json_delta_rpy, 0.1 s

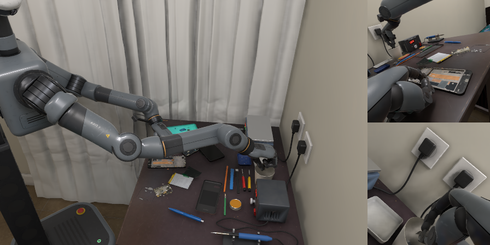R 681 -634 828, 22 -14 -97, 80 -54 26, 0, tips 18 33 124, 23 44 117, 6 44 75, -13 41 67. L 475 -232 732, -28 -29 -92, -24 94 -22, 0, tips 36 -78 95, 30 -110 121, 6 -40 65, -13 -37 59. Camera -87 -1131 1620, 50 66 -57, 79 -61 0

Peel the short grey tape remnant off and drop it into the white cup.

{"right": {"grip": 0.01}}
